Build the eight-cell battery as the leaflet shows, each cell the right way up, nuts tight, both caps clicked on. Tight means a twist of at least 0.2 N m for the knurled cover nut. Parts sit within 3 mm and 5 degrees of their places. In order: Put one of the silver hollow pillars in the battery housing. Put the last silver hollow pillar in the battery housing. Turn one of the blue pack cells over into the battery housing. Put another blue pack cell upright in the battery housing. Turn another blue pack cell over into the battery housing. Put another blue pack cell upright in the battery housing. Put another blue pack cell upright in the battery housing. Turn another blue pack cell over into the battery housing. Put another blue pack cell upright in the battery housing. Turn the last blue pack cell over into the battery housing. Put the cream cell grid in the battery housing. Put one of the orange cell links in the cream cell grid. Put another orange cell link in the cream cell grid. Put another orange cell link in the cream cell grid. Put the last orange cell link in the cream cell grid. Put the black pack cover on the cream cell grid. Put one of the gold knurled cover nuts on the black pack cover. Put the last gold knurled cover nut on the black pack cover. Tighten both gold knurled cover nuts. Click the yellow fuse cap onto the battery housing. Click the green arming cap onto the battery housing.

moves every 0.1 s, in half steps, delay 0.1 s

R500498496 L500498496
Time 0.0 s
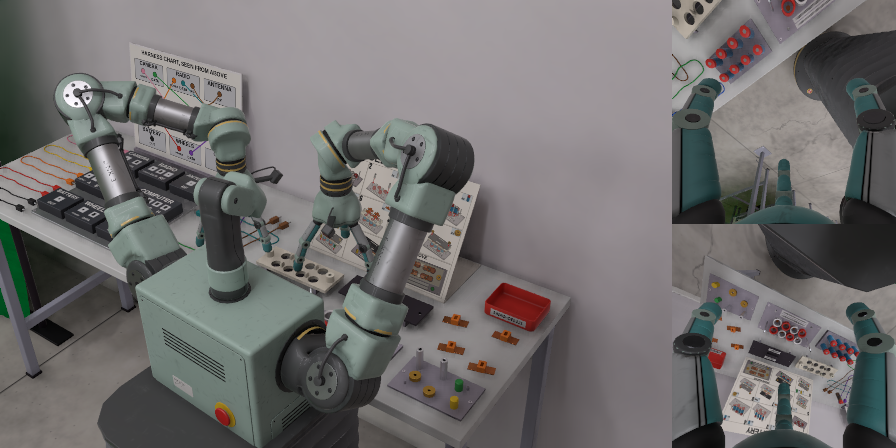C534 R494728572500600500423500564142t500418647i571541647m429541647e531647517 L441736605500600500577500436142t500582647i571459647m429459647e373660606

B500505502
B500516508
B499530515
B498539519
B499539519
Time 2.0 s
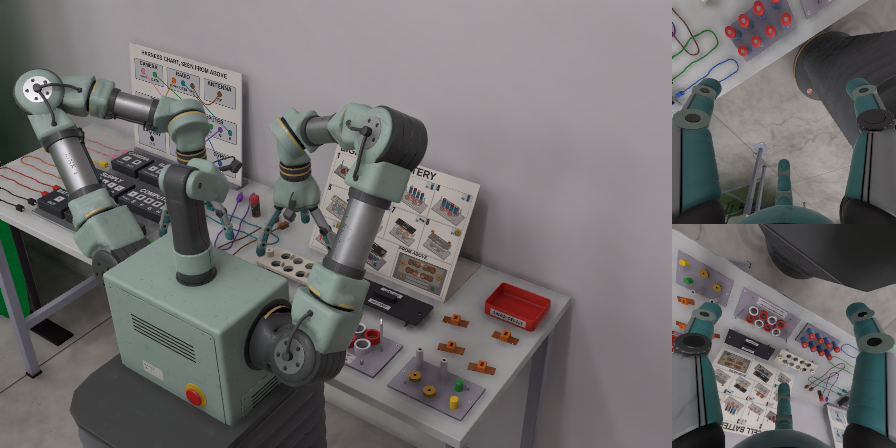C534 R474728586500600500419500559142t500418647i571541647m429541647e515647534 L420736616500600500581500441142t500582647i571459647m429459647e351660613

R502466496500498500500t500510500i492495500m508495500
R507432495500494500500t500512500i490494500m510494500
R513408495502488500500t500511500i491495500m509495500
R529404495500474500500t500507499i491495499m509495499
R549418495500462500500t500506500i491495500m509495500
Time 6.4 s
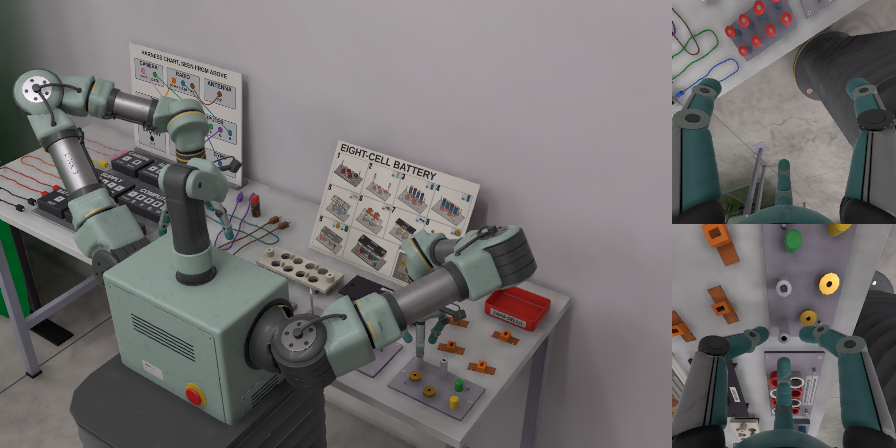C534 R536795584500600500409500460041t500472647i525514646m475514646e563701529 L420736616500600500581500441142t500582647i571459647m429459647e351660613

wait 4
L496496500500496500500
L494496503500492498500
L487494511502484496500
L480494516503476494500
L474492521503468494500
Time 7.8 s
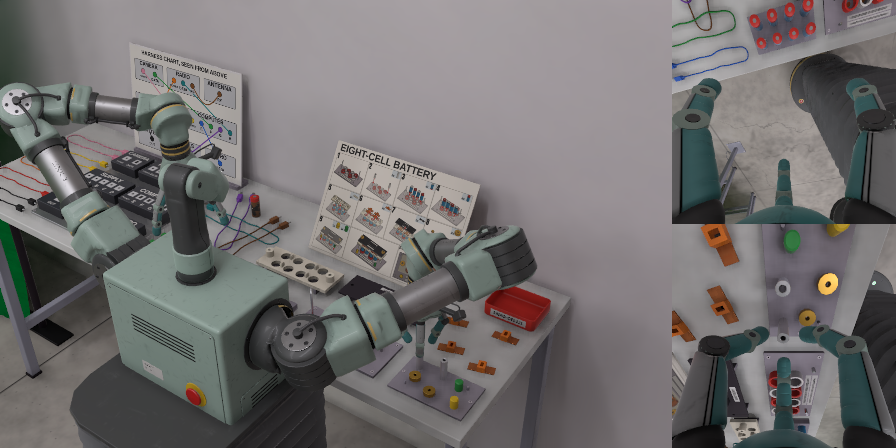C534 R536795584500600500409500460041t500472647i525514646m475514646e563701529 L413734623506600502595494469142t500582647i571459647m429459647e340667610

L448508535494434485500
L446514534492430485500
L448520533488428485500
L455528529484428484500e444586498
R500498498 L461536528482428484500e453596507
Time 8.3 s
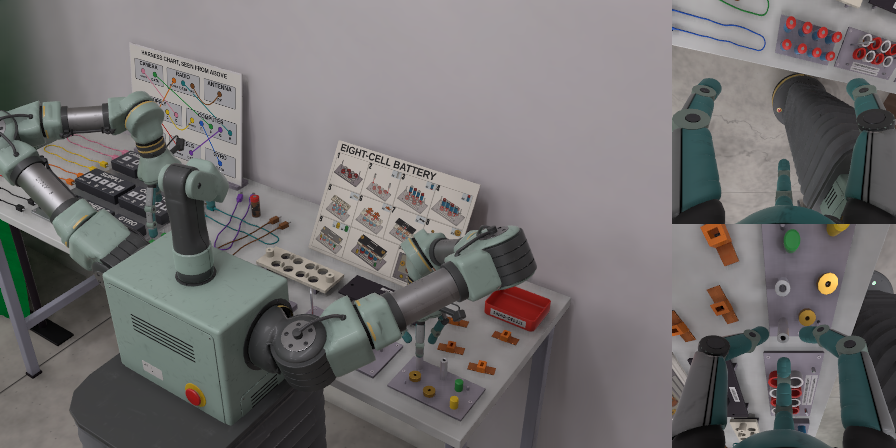C534 R536795584500600500409500460041t500472647i525514646m475514646e563701529 L402736630516599502597483516142t500582647i571459647m429459647e326680606

L469544525477430485500e462602516
L481548524475430485500e475604523
L494552521473434489500e485602531
L506556519471438491500e498604540
L518556516470442495500e511600549
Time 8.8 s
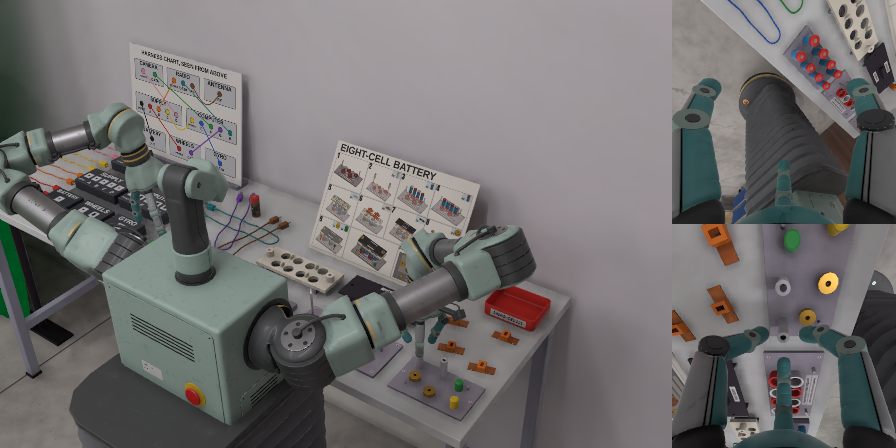C534 R536795584500600500409500459041t500472647i525514646m475514646e563701529 L397745636528596497574480564142t500582647i571459647m429459647e318701608

L531554515470446499500e524596559
L543552513470450503500e537588566
L551546512471452505500e549582570
Re498500504 L557540510475456509500e559568573
L561534511478458514500e565552573
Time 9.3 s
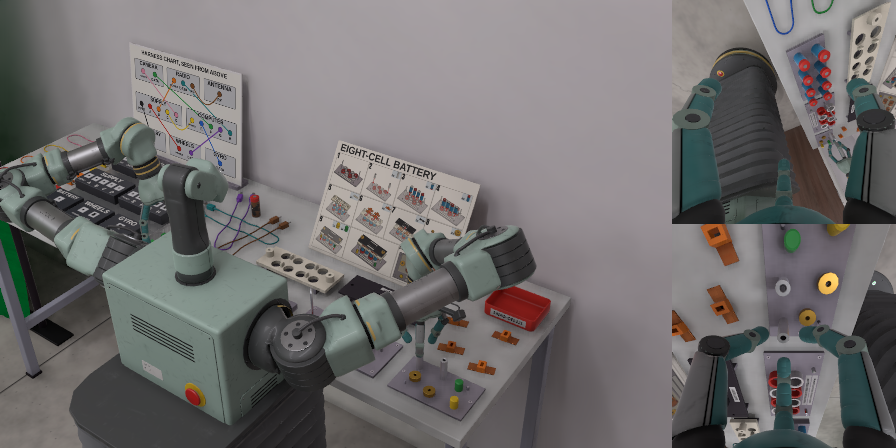C534 R536795584500600500409500460041t500472647i525514646m475514646e563701529 L403757640532594488544496590142t500582647i571459647m429459647e322719619

L565528509482460518500e574536576
L569520509486462521500e584520577
L563514509491466523500e581504569
Re500504502 L559506508495468524500e578494561
Re500502502 L553500510499468524500e577484555
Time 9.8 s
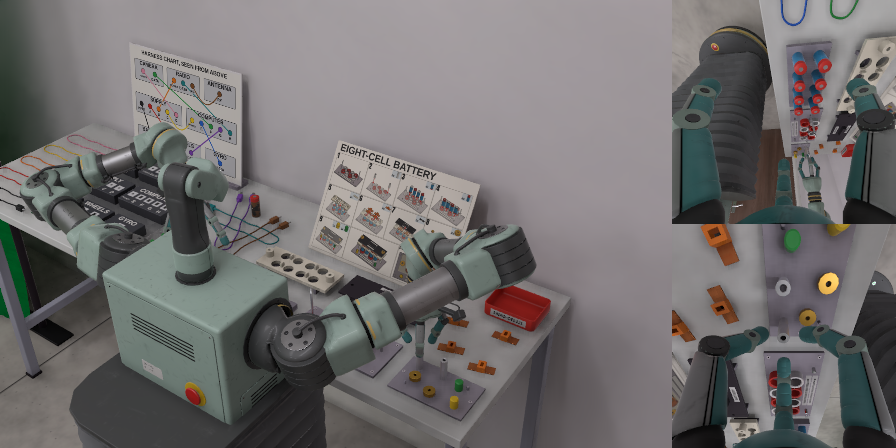C534 R536795584501600500409500460041t500472647i525514646m475514646e563701529 L416763642525595484517512598142t500582647i571459647m429459647e336726632

Re500500502 L547496509504470523500e573476548
L541494510508472523500e568470540
L537490510510474521500e565468535
L531488509510474519500e559464529
L527486509512476517500e552464524
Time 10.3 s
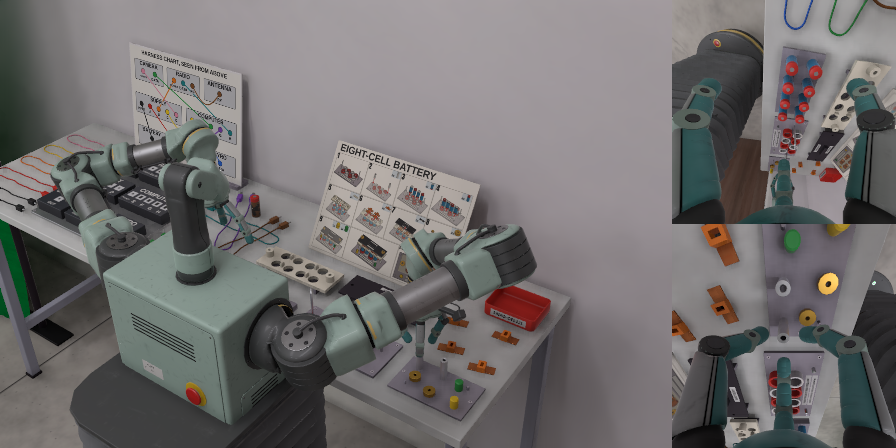C534 R536795584500600500409500460041t500472647i525514646m475514646e563700529 L425763645512599489494511599142t500582647i571459647m429459647e350721642

L521486508510480515500e546468519
L517486508511482513500e538474516
L512490505509486511500e531476511
L508492505507490507500
L504492502506494505500
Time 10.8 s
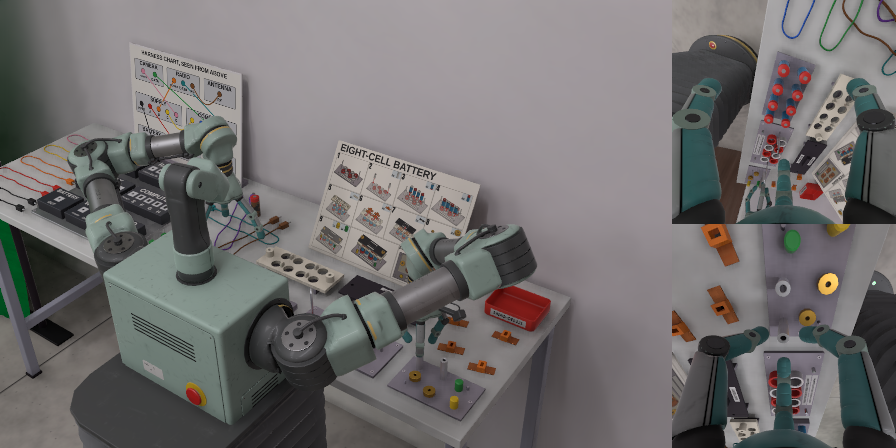C534 R536795584500600500409500460041t500472647i525514646m475514646e563700529 L429761647502600498479503598142t500582647i571459647m429459647e359715645

L502494500
hold
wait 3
L500496496
L501496494
hold
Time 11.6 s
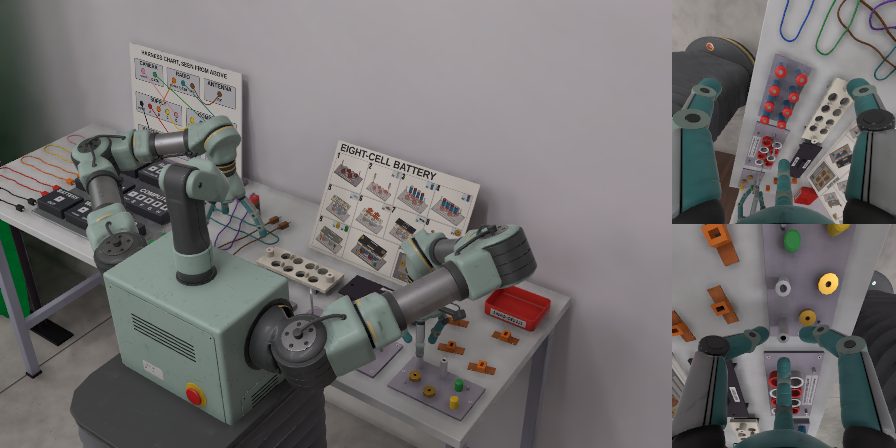C534 R536795584500600500409500460041t500472647i525514646m475514646e563701529 L430760648500600500476500597142t500582647i571459647m429459647e360713646

hold
hold
R500510498t500503500i498499500m502499500e506524501 L498490498500496500500t500497500i498501500m502501500
R500524498500500502500t500506500i496498500m504498500e510542501 L496486498500492500500t500489500i490506500m510506500
R500534498e512548499 L492498497500482500500t500488500i490506500m510506500
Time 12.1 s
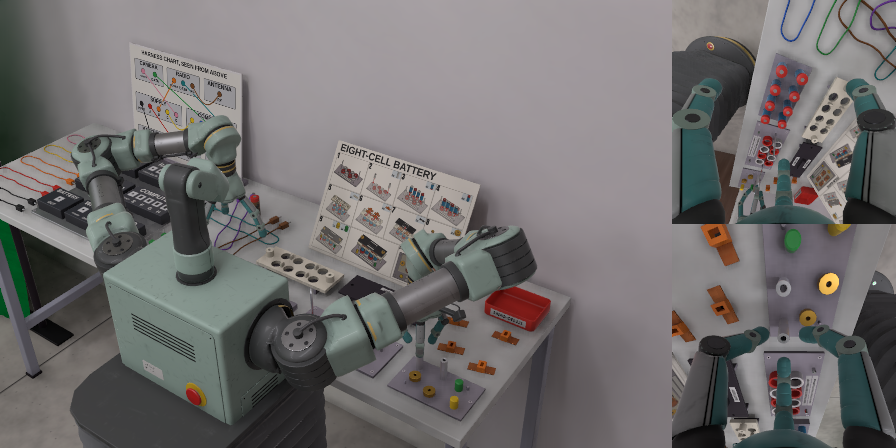C534 R536796584501600500409500459039t500473647i524514646m476514646e563701529 L430760648500600500475500597142t500580647i570460647m430460647e360713646

R500534498502500502500t500506500i496498500m504498500e508536501 L486520498500472500500t500490500i490506500m510506500
R500524498t500506500i496498500m504498500e504524504 L482552498500462500500t500493500i491505500m509505500
Rt500506500i496498500m504498500 L478578500500458500500t500494500i490506500m510505500
Rt500506500i496498500m504498500 L476600497500456500500t500495500i490505500m510505500
R498500498t500506500i496497500m504497500 L474614497500458500500t500494500i491505500m509506500
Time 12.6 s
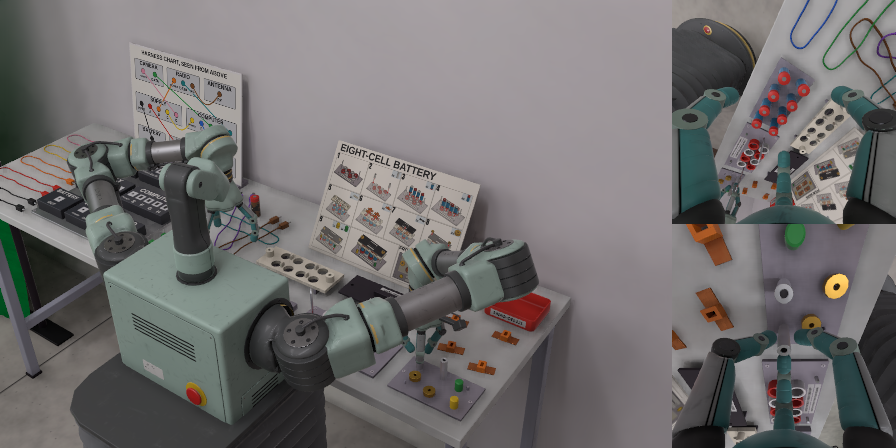C534 R536801584499600500409499459024t500482647i518511647m482511647e565708529 L427768648500600500455500589110t500565647i553469647m447469647e357717645

Rt500506500i496497500m504497500 L478616498500464500500t500493500i490506500m510506500
Rt500506500i496497500m504497500 L482610498500474500500t500492500i490506500m510506500
Rt500506500i496498500m504498500 L488586499502484500500t500492500i490506500m510506500
Ri498499500m505498500 L492560497t500492500i490506500m510506500
Rt500503498i496498498m504498498 L496532498t500492500i490506500m510506500
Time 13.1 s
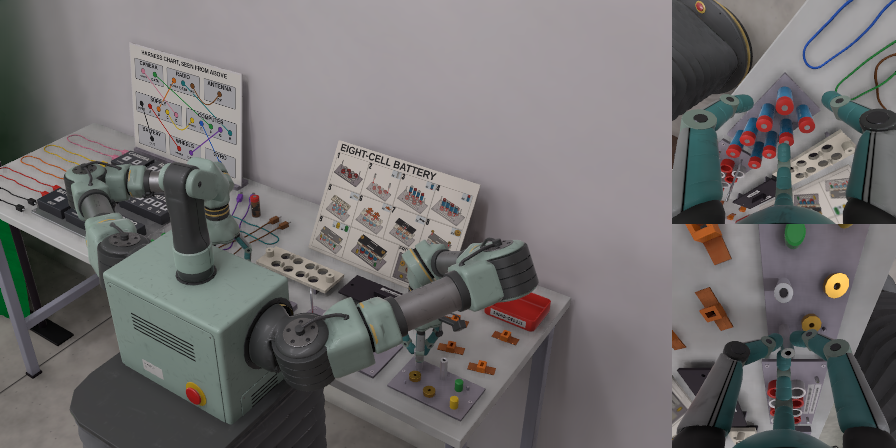C534 R536802584499600500409500460012t500491648i514508647m486508647e565708529 L423791648500600500437500578078t500553647i538478647m462478647e353730643

R500496496t500506496i491495495m508495495 Lt500492500i494503500m506503500
R500486496t500509494i486492492m512493492 Lt500489500i495503500m505503500
R500470498m513493493 Lt500488500i496502500m504502500
R496444500m513494493 Li499501500m501501500
R489420505i488495493 Lt500497499i493504498m507504498
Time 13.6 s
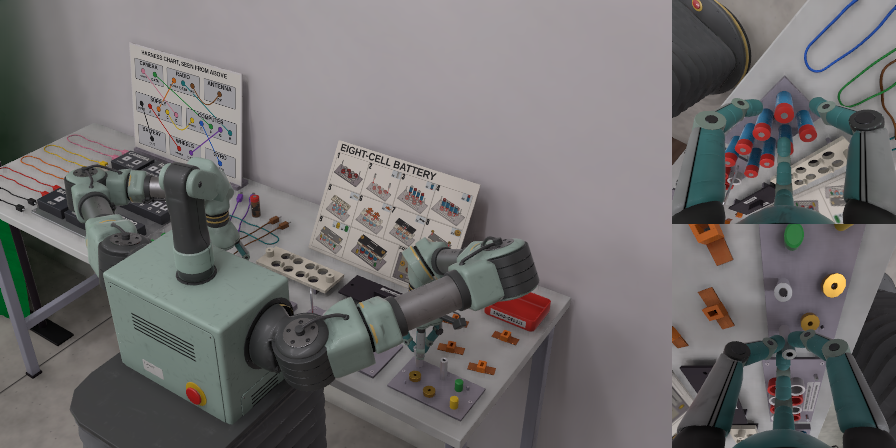C534 R536799584499600500409499460008t500493646i513506646m487506646e565707529 L423793648500600500437500577057t500539647i530482647m470483647e352730643

R476398516 Lt500496500i499501500m501501500
R457388528 Lt500496499i496502499m504502499
R435392541 Lt500492498i494504498m506504498
R418404553t500507497i488496494m513495493 Lt500499500i502499500m499499500
R405422564 Li503498501m497498501
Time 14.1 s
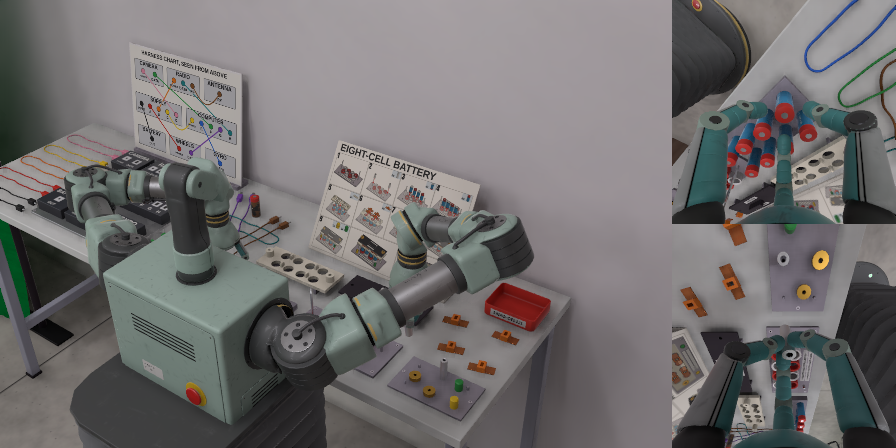C534 R529779589499600501409500460008t500493645i513506645m487507646e562696530 L423793648500600500437500577043t500531645i525486645m475486645e352730643

R396438569e432462591
R390452573i487497494
R387464574
R385476576 L500496496
R385486578
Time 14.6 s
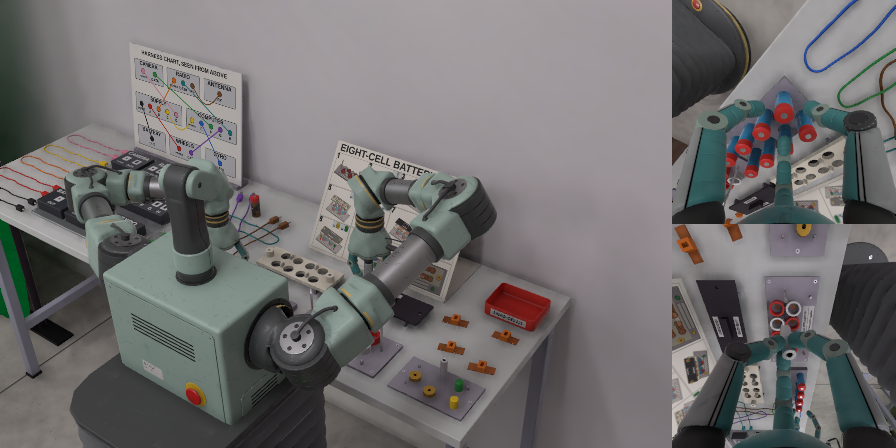C534 R505768606500600500409500460008t500493646i512507646m487507646e545687551 L423793648500600500437500577051t500533647i529483647m471483647e352731643

R383498578
R385508576
R390518571
R403526564
R427532546
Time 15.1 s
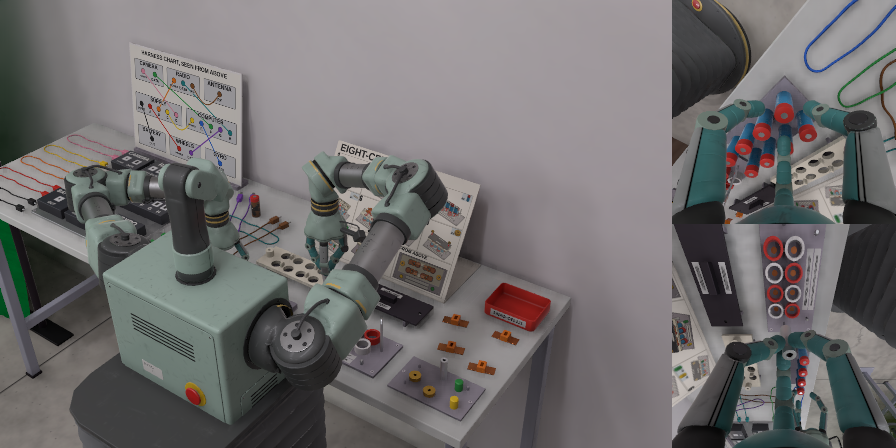C534 R484769620500600500409499460008t500493646i512507646m487507646e530690567 L423793648500600500437500577051t500533647i529483647m471483647e352731643

R455530529t500506497i487497494m514495493
R479520512
hold
R498502498
hold
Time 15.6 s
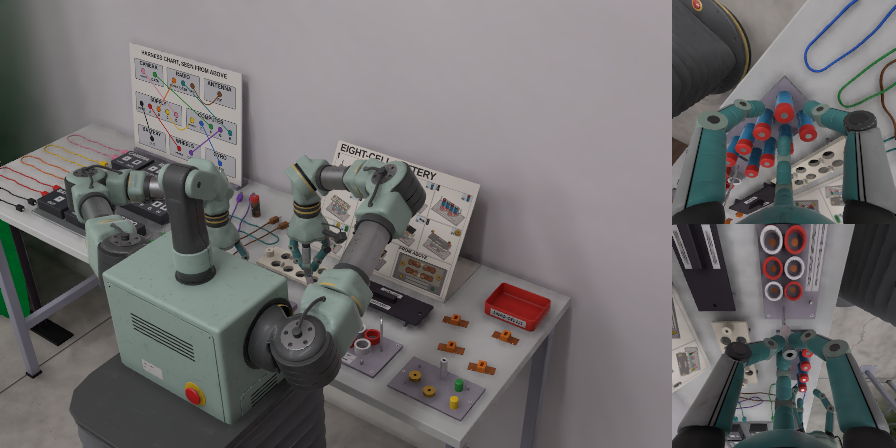C534 R476774626499600500409499460008t500493646i512507646m487507646e521695574 L423793648500600500437500577051t500533647i529483647m471483647e353731643

hold
hold
hold
Rt500505497m515496492
hold
hold
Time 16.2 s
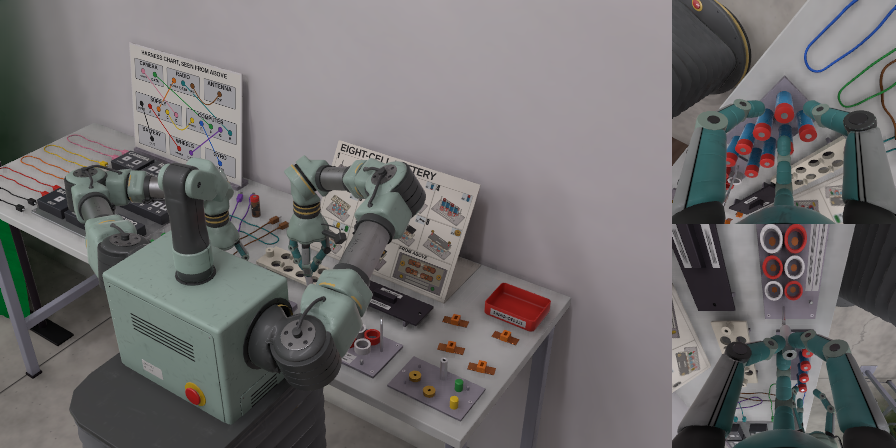C534 R476775626499600500409499460008t500493646i512507646m487507646e521695574 L423793648500600500437500577051t500533647i529483647m471483647e353731643

hold
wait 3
R502498496500500502500t500504498i486497494
R504502498497500506500
R508506499495500512500
R510508501494500515500i485497493
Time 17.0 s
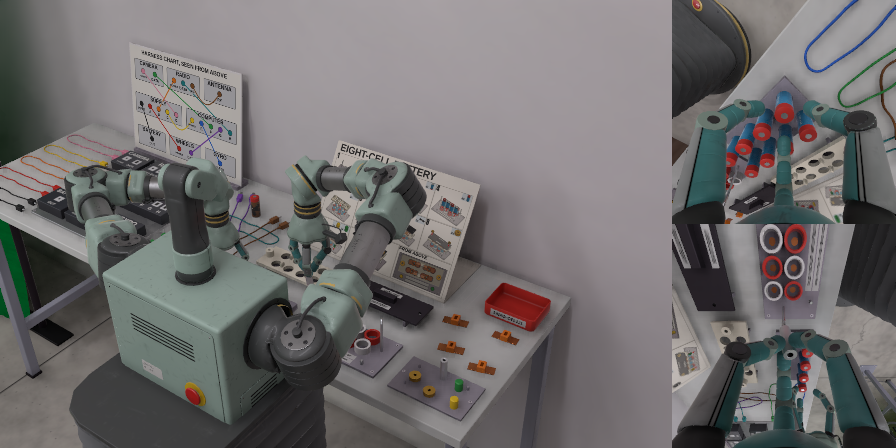C534 R476775626498600500409498460008t500493645i513507646m487507646e522696574 L423793648500600500437500577051t500533647i529483647m471483647e353731643

R512508501494500515500t500503498
R508506501495500513500
R504508498i486497493
R500510498
R500514496m515496492
